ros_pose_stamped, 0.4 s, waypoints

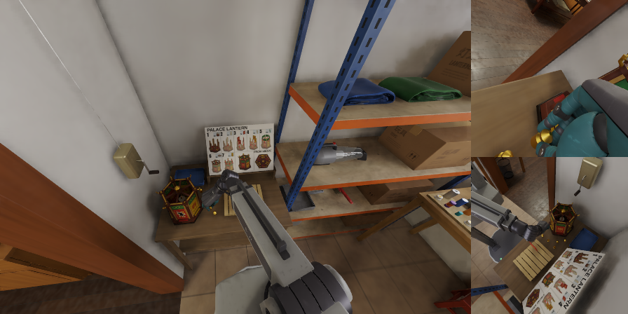R 466 269 87, 11 10 -99, -45 89 4, 4, tips 14 39 121, 24 61 123, 5 54 120, -8 29 64, -17 31 57. Base. Camera 35 166 880, 71 -5 -70, -7 -100 0
pose: {position: {x: 0.4662, y: 0.2694, z: 0.0872}, orientation: {x: -0.231, y: 0.970, z: 0.036, w: 0.065}}
gripper: {position: 0.0036}
thumb: {thumb_x: 0.0142, thumb_y: 0.0389, thumb_z: 0.1211}
index: {index_x: 0.0236, index_y: 0.0611, index_z: 0.1226}
middle: {middle_x: 0.0054, middle_y: 0.0539, middle_z: 0.1204}
ring: {ring_x: -0.0076, ring_y: 0.0288, ring_z: 0.0639}
little: {little_x: -0.0171, little_y: 0.0310, little_z: 0.0566}
base: {forward: 0.0000, left: 0.0000, turn_left: 0.000}

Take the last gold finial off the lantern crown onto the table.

pose: {position: {x: 0.4230, y: 0.2749, z: 0.0386}, orientation: {x: -0.261, y: 0.965, z: 0.002, w: 0.009}}
gripper: {position: 0.0000}
thumb: {thumb_x: 0.0202, thumb_y: 0.0549, thumb_z: 0.1141}
index: {index_x: 0.0214, index_y: 0.0472, index_z: 0.1186}
middle: {middle_x: 0.0065, middle_y: 0.0559, middle_z: 0.1214}
ring: {ring_x: -0.0079, ring_y: 0.0291, ring_z: 0.0627}
little: {little_x: -0.0166, little_y: 0.0309, little_z: 0.0575}
base: {forward: 0.0000, left: -0.0001, turn_left: 0.000}
